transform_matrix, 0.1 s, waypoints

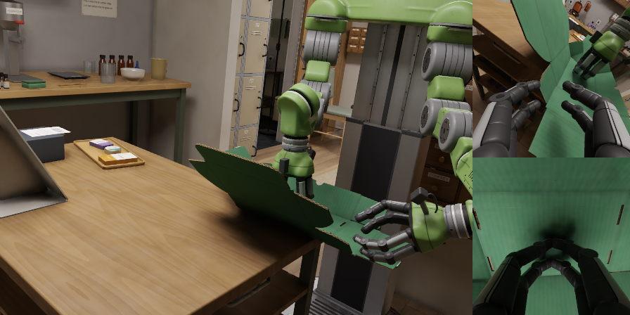R 557 53 876, 0 7 -100, -6 100 7, 0, tips 19 -3 145, 18 6 146, -18 4 146, -18 -5 145. L 612 261 918, 20 -87 -45, -81 -40 42, 35, tips 19 25 147, 18 -25 147, -18 -26 147, -18 26 147. Base. Camera 1355 527 1277, -74 -61 -30, -65 75 9
right matrix: -0.998 -0.058 -0.002 0.557 -0.058 0.996 0.067 0.053 -0.002 0.067 -0.998 0.876; gripper: 0.000; thumb: 0.019 -0.003 0.145; index: 0.018 0.006 0.146; middle: -0.018 0.004 0.146; ring: -0.018 -0.005 0.145
left matrix: 0.548 -0.813 0.196 0.612 -0.279 -0.398 -0.874 0.261 0.789 0.424 -0.445 0.918; gripper: 0.035; thumb: 0.019 0.025 0.147; index: 0.018 -0.025 0.147; middle: -0.018 -0.026 0.147; ring: -0.018 0.026 0.147
base: 0.000 0.000 0.000

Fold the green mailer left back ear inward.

right matrix: -0.998 -0.057 -0.007 0.555 -0.057 0.996 0.074 0.051 0.003 0.075 -0.997 0.858; thumb: 0.019 0.019 0.132; index: 0.018 -0.028 0.125; middle: -0.018 -0.027 0.125; ring: -0.018 0.025 0.125
left matrix: 0.645 -0.714 0.274 0.628 -0.121 -0.449 -0.885 0.263 0.755 0.538 -0.376 0.903; gripper: 0.034; ring: -0.018 0.025 0.147
